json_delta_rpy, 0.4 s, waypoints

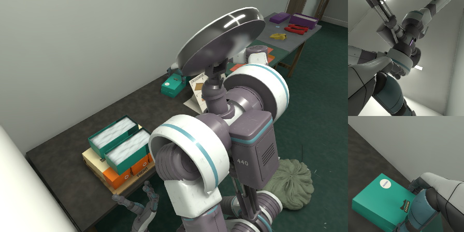R 799 -564 74, 0 0 -100, 97 26 0, 104, tips 25 -1 155, 30 124 154, 5 123 155. L 215 306 305, 56 15 82, 60 61 -52, 119, tips 21 14 152, 30 -130 154, 6 -130 154. Base. Camera -184 508 1100, 49 -52 -70, -73 -69 0

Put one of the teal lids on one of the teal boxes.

{"right": {"position": {"x": -2.7, "y": 6.4, "z": 19.0}, "rotation": {"roll": 0.0, "pitch": 0.0, "yaw": -0.1}, "grip": 0.75, "thumb": {"thumb_x": 1.3, "thumb_y": 14.3, "thumb_z": 1.3}, "index": {"index_x": 0.0, "index_y": -9.2, "index_z": 1.8}, "middle": {"middle_x": -0.3, "middle_y": -6.7, "middle_z": 0.4}}, "left": {"position": {"x": 0.1, "y": -0.1, "z": 0.1}, "thumb": {"thumb_x": -0.1, "thumb_y": -0.2, "thumb_z": 0.0}, "index": {"index_x": 0.0, "index_y": 0.2, "index_z": 0.1}, "middle": {"middle_x": 0.0, "middle_y": 0.2, "middle_z": 0.0}}, "base": {"forward": 0.1, "left": 0.0, "turn_left": 0.0}}
